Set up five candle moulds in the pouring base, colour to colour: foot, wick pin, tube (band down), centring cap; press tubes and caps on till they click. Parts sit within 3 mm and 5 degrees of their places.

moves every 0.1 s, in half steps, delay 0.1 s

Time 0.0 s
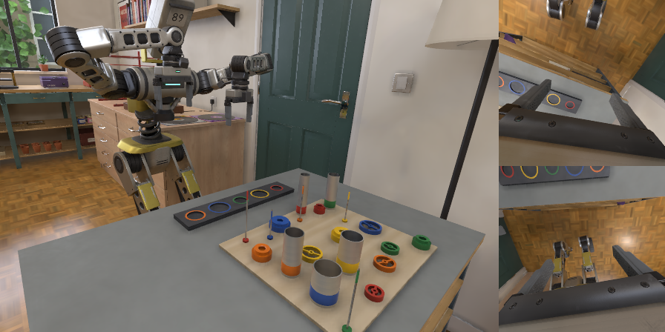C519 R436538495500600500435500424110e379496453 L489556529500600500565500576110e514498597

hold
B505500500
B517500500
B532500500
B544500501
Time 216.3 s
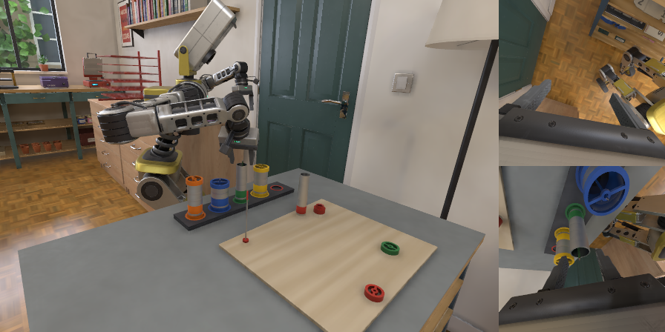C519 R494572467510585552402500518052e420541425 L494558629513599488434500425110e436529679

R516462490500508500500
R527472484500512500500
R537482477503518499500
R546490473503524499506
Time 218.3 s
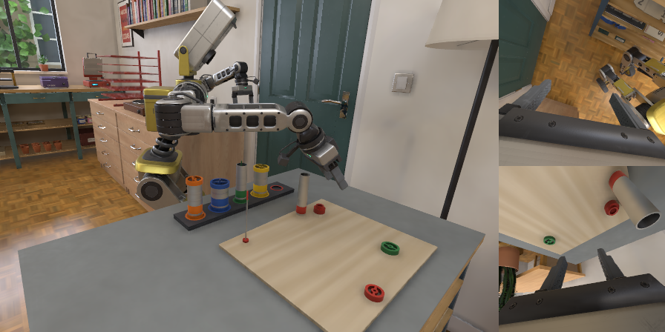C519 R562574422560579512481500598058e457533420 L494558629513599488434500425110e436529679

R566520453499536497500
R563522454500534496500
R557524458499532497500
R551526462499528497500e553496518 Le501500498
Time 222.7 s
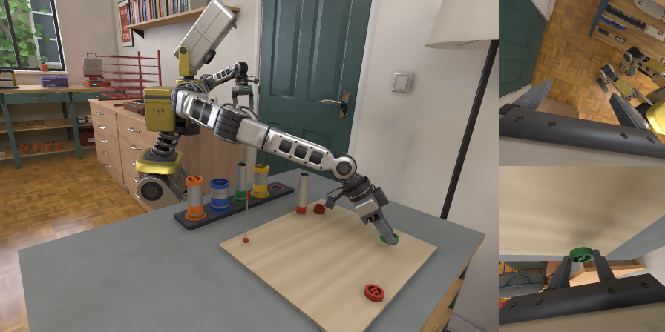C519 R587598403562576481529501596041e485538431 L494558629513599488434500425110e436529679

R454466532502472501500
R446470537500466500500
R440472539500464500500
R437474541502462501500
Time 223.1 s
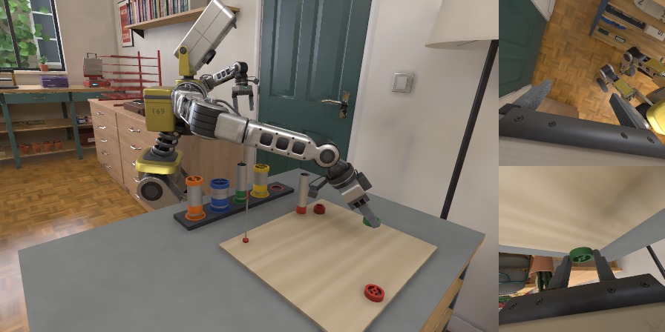C519 R575591411564577496506501600041e470535423 L494558629513599488434500425110e436529679

R436474543502462501500
R434474542500462500500
R434472542500462500500
R434472542502462501500
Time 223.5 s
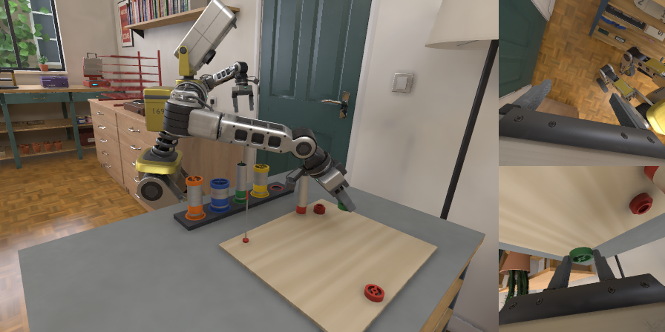C519 R560585420563577514477501597041e455533420 L494558629513599488434500425110e436529679

R437472541502462501500
R435474541502462501500e451502497
R432474542502462501500e452508500 Le502502501
R432472542500462500500
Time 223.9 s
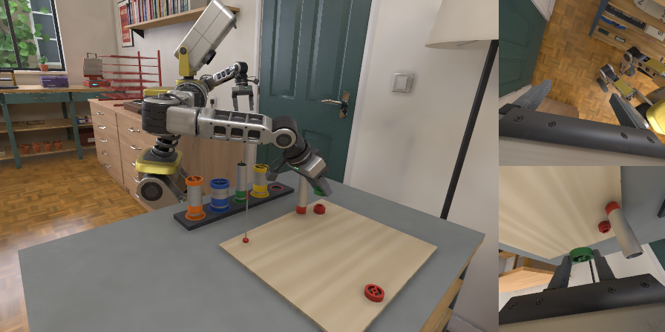C519 R546579429556577531451500587041e443533420 L494558629513599488434500425110e436529679

R432472542500462500500
R433474540502462501500
R433474540502462501500
R433472540502462501500
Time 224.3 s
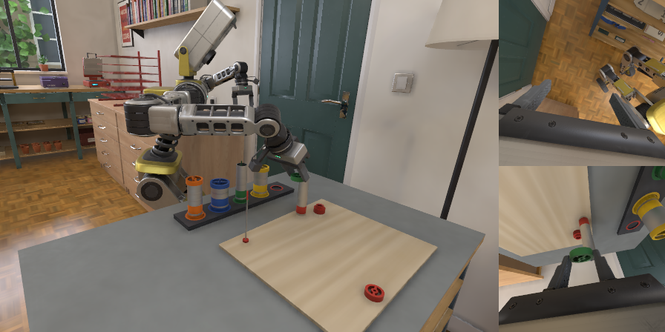C519 R531573438545577546428501570041e434534420 L494558629513599488434500425110e436529679

R431472539500462500500e471508506
R431472539500462500500e475514506
R431474539502462501500e475510506
R432474537502462501500
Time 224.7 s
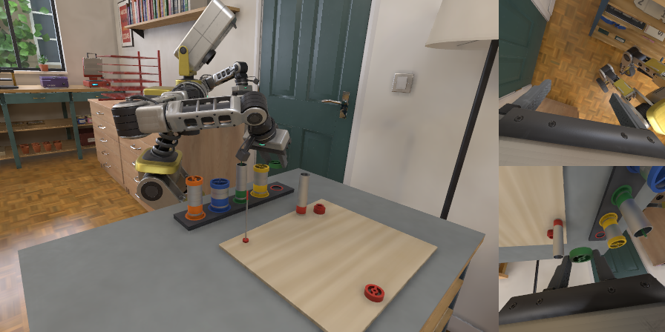C519 R515566446531576557412501547041e427536422 L494558629513599488434500425110e436529679

R433476535501464503500
R438480533499466502500
R451490526500472500500
R465500519502480501500
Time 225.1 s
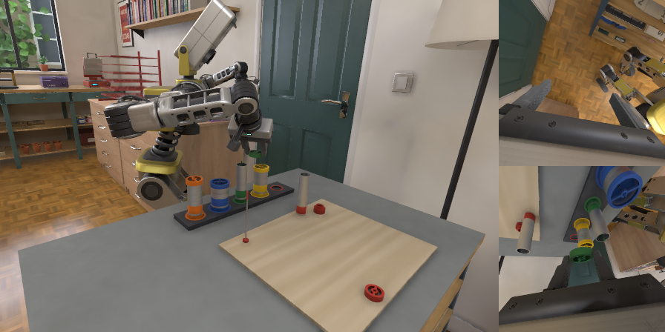C519 R502562453515577562403501523041e423536423 L494558629513599488434500425110e436529679

R479506512502488501500
R489510506
hold
R500504500
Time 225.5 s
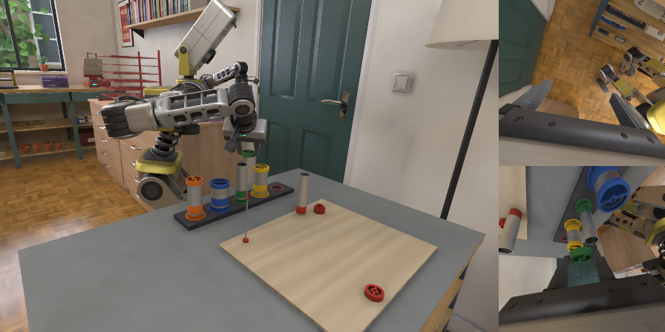C519 R499564455512576563402500518041e422536424 L494558629513599488434500425110e436529679

hold
hold
hold
R497500505
R494500513
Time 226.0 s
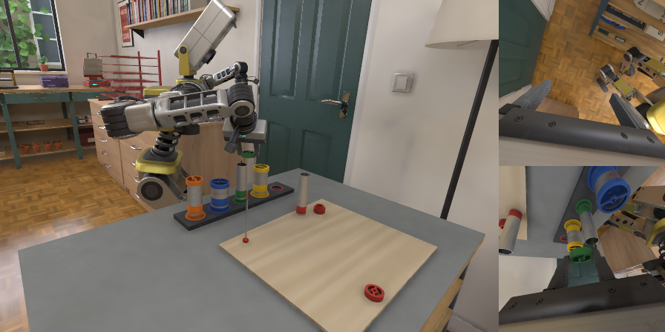C519 R499564456512576563402500518041e421536424 L494558629513599488434500425110e436529679

R491502524
R487506534
R484510535
R487514534e489508506
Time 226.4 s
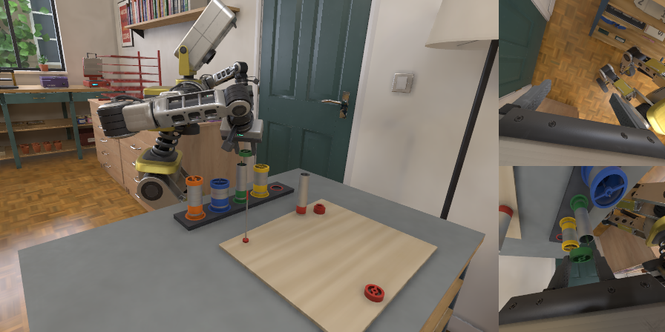C519 R496565462512577563402500518041e418536425 L494558629513599488434500425110e436529679

R490522526
R492526516
R497528507
R499526502
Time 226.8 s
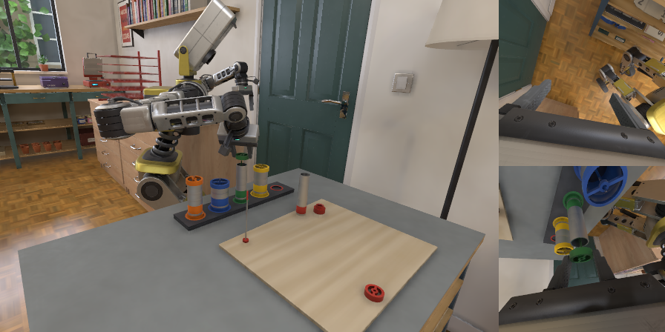C519 R494571466512576563402500518041e416537426 L494558629513599488434500425110e436529679

R500522500
R499518497
R501516498
R500516500
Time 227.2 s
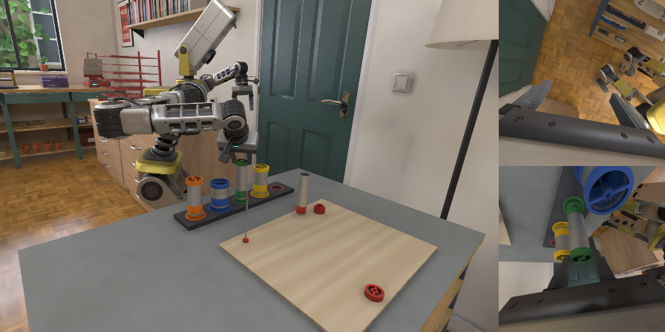C519 R494575466512576563402500518041e416537426 L494558629513599488434500425110e436529679

R500518500
R498520499
R500520500
R500520500
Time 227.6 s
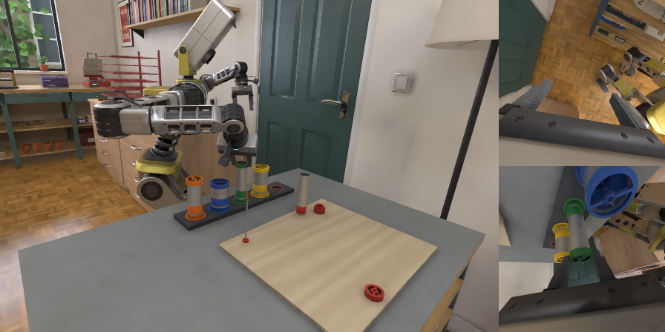C519 R494576466513575564402501518041e416537426 L494558629513598488434500425110e436529679

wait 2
R500512500
R500504500497498503517
R500502500
R498502499497500501500
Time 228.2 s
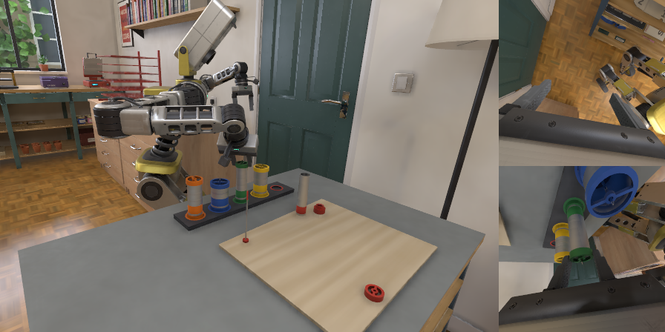C519 R494576466511576564402500517055e416537426 L494558629513599488434500425110e436529679

hold
R500498500
R500490500
R500480500e504508500
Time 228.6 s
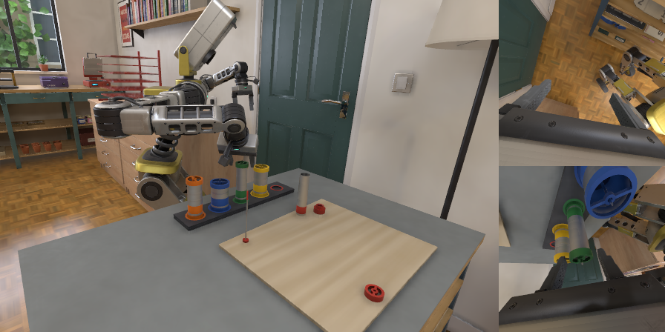C519 R494576466512576563402500518058e416537426 L494558629513599488434500425110e436529679

R503468499
R505458498497502501500
R512462497495506502500
R522472495493510501500
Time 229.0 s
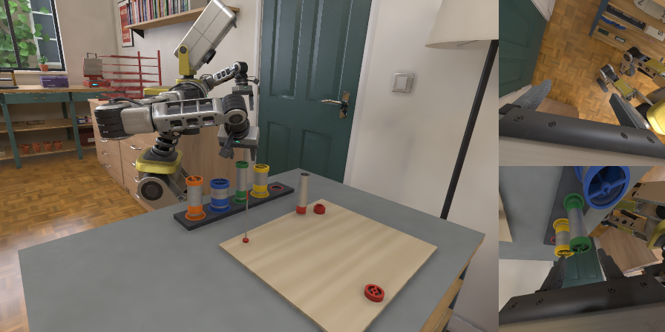C519 R495568466512578562402500519058e418537425 L494558629513599488434500425110e436528679

R535484492488516503500
R544492490485520504500
R552498487481524507500
R558504485479526508494
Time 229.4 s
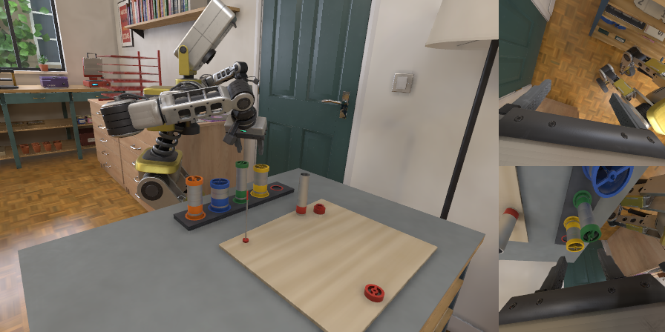C519 R503565464517584552405500532058e426534422 L494558629513599488434500425110e436528679

R560506484479528508500
R559506483481528509500
R556506484480528510500
R556508484479528512500
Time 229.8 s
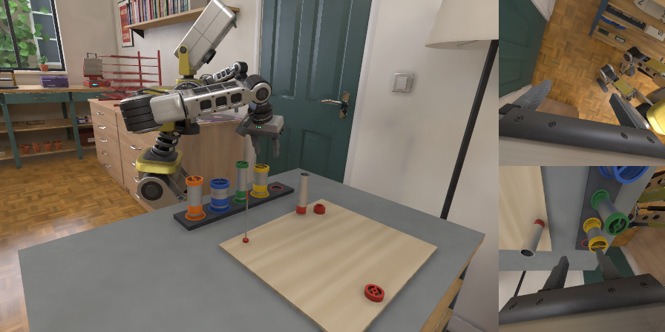C519 R516566460520592534414500551052e440531420 L494558629513599488434500425110e436528679

R558506485481528513500
R556506484483526514500
R556508484483526514500
R555510486482528516500
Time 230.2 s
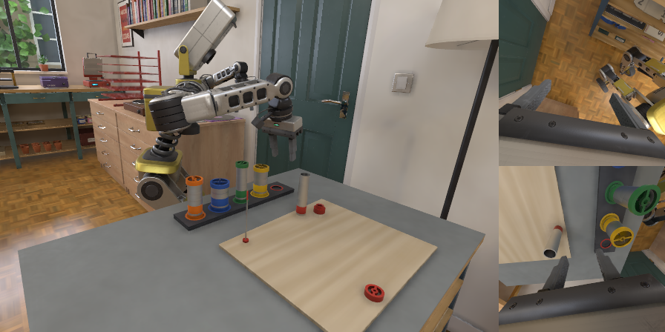C519 R529568457515597517426500567052e458531421 L494558629513599488434500425110e436528679

R552512487484528517500
R548516487486526516500
R543520487489522515500
R541522488489520515500
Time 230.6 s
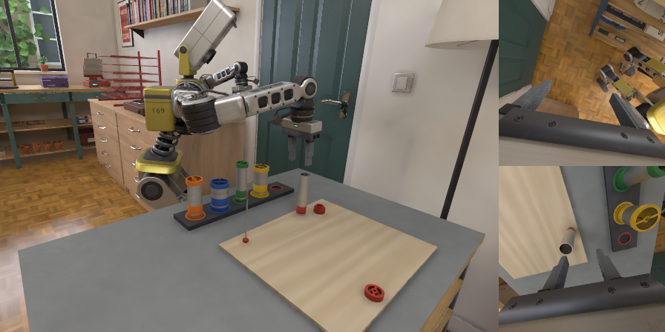C519 R540571454504600503442500581052e475532425 L494558629513599488434500425110e436528679

R537524491491520514500
R534526494492518512500
R530528492493516510500e540498523 Le500502500
R529534494493514510500
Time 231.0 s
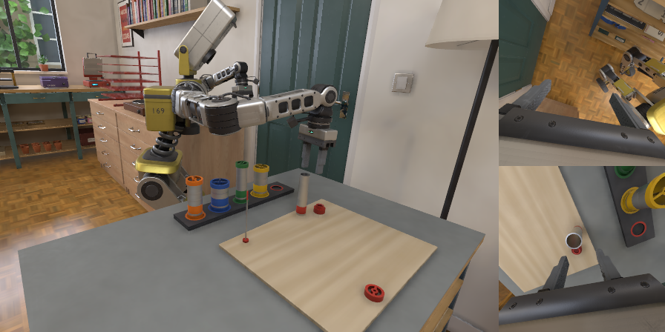C519 R548577452494600497454500589052e485533431 L494558629513599488434500425110e436529679

R527540495496514509500
R522548495496512509500
R518552495497508507500
R514552498497506505500
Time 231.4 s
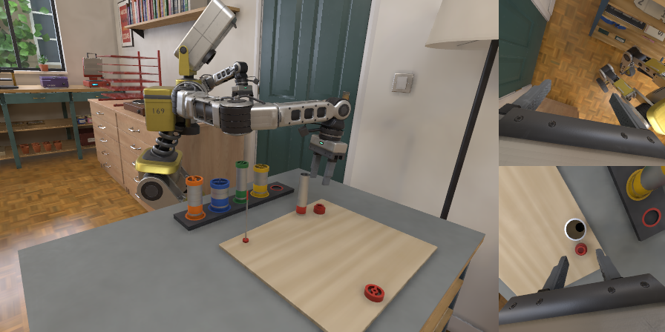C519 R554586450486599495463500593052e492535436 L494558629513599488434500425110e436529679

R510552498499504502500
R505550498500502500500
R502536501
R500520500
